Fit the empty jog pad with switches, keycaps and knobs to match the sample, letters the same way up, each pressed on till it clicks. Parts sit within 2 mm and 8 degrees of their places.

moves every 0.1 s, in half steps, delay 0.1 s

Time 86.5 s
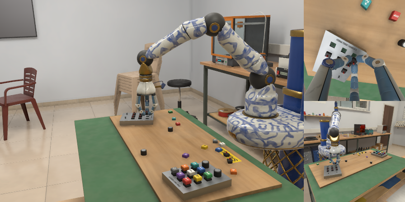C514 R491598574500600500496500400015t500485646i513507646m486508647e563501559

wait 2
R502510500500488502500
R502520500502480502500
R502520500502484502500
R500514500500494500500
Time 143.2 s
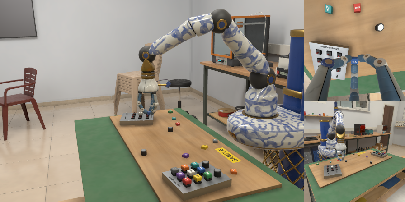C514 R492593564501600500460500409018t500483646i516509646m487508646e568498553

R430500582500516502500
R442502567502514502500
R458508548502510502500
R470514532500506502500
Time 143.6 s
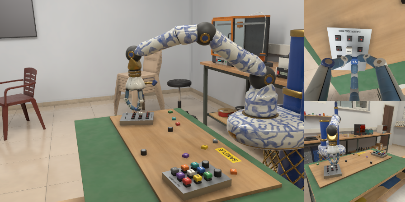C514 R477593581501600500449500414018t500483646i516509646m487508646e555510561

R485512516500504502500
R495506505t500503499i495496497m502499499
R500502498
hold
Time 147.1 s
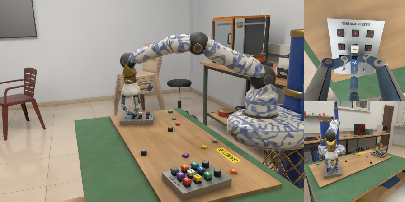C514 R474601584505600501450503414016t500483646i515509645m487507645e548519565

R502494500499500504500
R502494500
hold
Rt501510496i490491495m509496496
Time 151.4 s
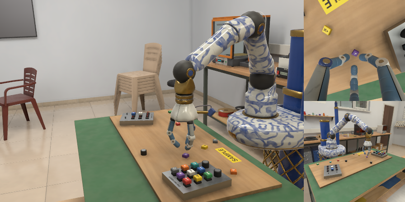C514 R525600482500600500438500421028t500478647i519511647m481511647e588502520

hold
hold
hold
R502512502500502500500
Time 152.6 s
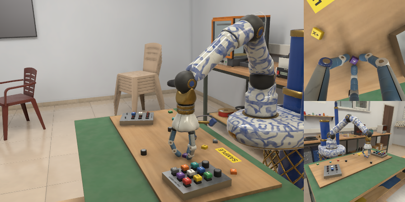C514 R526608482500600500438500422028t500478647i519511647m481511647e587505518

hold
Rt500505500m505498500
Rt500505500i495497500m505497500
Rt500501499i499499499m502499499
Rt500504498i494497497m506497497
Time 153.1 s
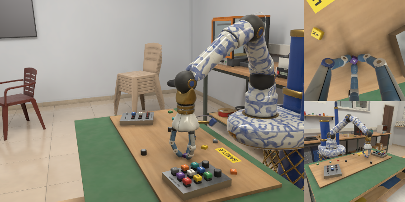C514 R526608482500600500438500422019t500483647i516509648m484509648e587505518

Rt500505497i491496495m508495495
Rm508496496
Ri492496497
hold
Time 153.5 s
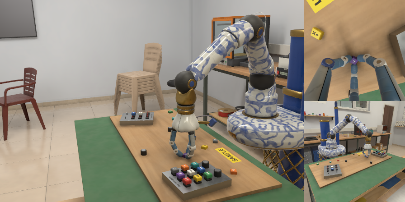C514 R526608482500600500438500422017t500484646i515508646m485508646e587505518

hold
R500482500
R499462504
R495448519500504500500
R488446536500510500500
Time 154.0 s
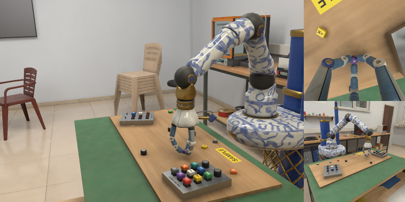C514 R526603482500600500438500422017t500484646i515508647m485508646e588503519

R480450560500516500500
R474458581500522500500e503474533
R467476602500526500500e496480534
R463492611500530498500e486486534
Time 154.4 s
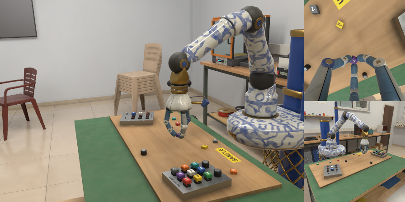C514 R521593496499600499428499431017t500484646i515508647m485508646e589497526

R460498619502532498500e478490533
R460498619502532500500e476492533
R462500619502530500500e474496532
R462500619500530500500e471500530
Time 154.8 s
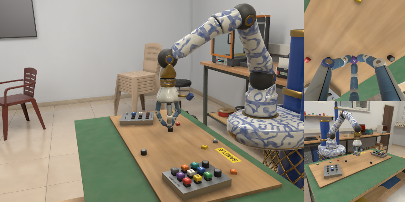C514 R512593521500600500414500449017t500484646i515508647m485508646e585494533

R462500617500530500500
R462500619502532500500
R462500619502532500500i492497496m508498497
R460500619502532500500
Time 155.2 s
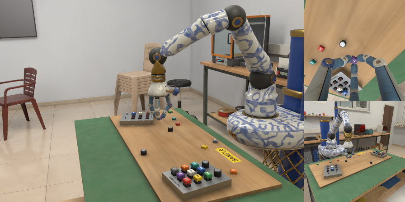C514 R503593547500600500404500470017t500484646i515508647m485508646e578495540

R462500617500530500500
R463500615500530502500
R469500602502526502500e459526530
R474502583502522500500
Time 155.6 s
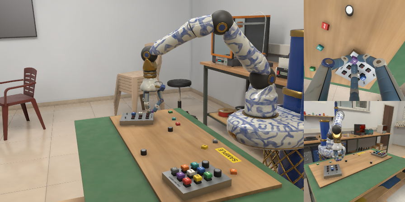C514 R495593571500600499400500493017t500484646i515508647m485509647e568499549

R480510558502516500500
R487516540500510502500
R495512519500506502500
R497506506
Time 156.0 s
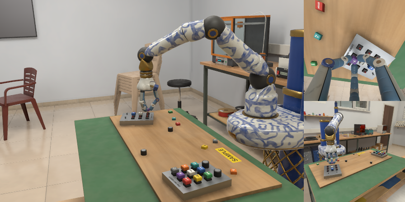C514 R491596583500600499400500503017t500484646i515508647m485509647e561504553

R500502500
Ri491498496
R500500500
hold
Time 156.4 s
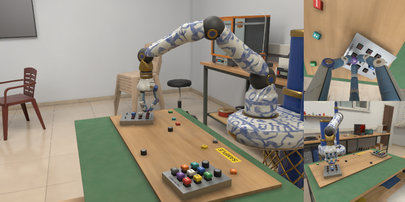C514 R491596583500600500400500504017t500484646i515508647m485509647e561504553

hold
hold
R502506500500500502500
R502512502501502504500
R500512502499502504500
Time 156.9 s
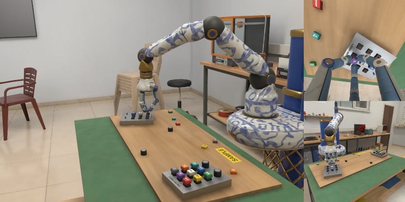C514 R491597583499600500400499504017t500484646i515509647m485509647e561504553

R500512500
R500512500500500502500
R500510500
R500506500
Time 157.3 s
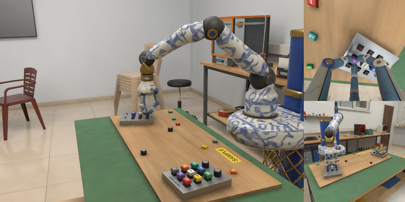C514 R491600583497600500400497505017t500484646i515509647m485509647e561504553

hold
hold
R500508500501500504500t500505498i490496495m510496495
R502512500501500508500t500507498i487495494m513494494
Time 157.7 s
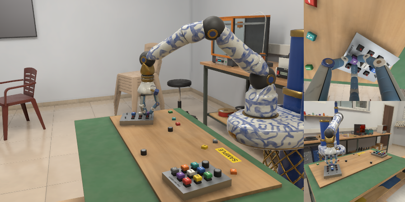C514 R491600583497600500400497505017t500484646i515509646m485509647e561504553

R502514500501500506500t500507497m513494493
R500518500499500504500i487495494
Rm513495494
R498512500500500498500
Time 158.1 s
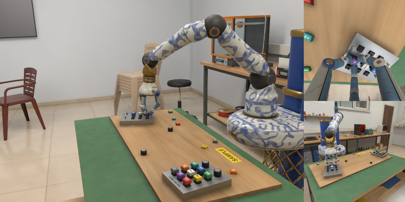C514 R491601583492600500400492505016t500485645i514508646m485508646e562503553

R498504500501500494500
R498496500499500492500
R498494500
R498494500501500496500
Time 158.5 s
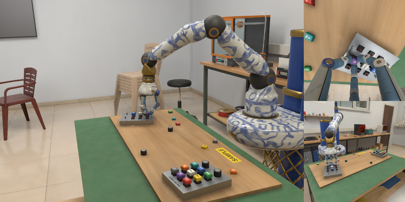C514 R491600583495600500400495505017t500485646i514508646m485508646e562503553

hold
hold
hold
hold
hold
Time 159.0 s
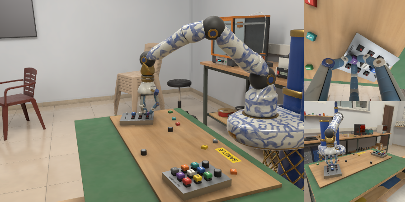C514 R491600583496600500400496505017t500484646i514508646m485508646e561504553

Rt500504498i493498497m507498497
Rt500501500i499500500m501500500
Rt500499500i501500500m499500500
Rt500498500i501501500m499501500
Rt500498499i502501499m499501499
hold
Rt500499500i501501500
hold
Rt500499501m499501501
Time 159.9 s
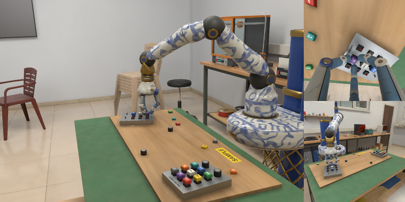C514 R491600583496600500400496505023t500481646i517510646m482509646e561504553

Ri501501500
Rt500499500
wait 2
R500488500
R502474498t500498500i501501500m499501499
R514468486500492500500
R527470470500482500500m499501500
